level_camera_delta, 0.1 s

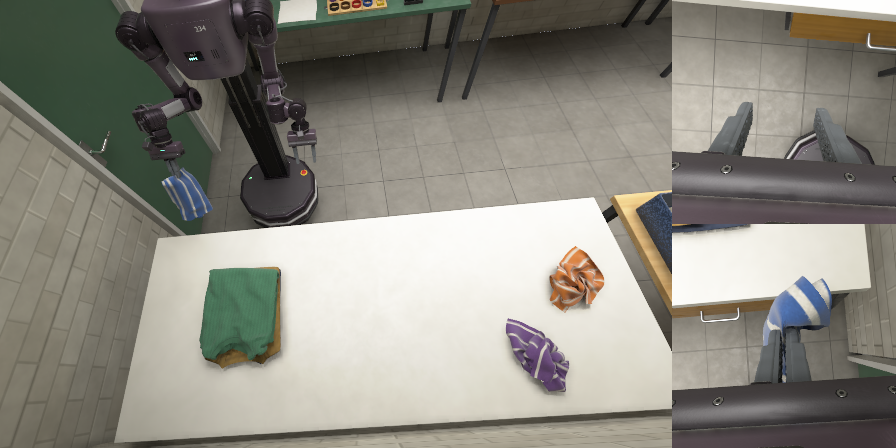R -695 942 715, 3 86 -50, -100 0 -6, 3. L -212 1030 823, 2 92 -40, -100 0 -5, 58. Base. Camera 2014, -8 89 45, 100 9 0

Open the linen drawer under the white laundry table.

R500500500500500500497 L500500500500500500500 B500500500
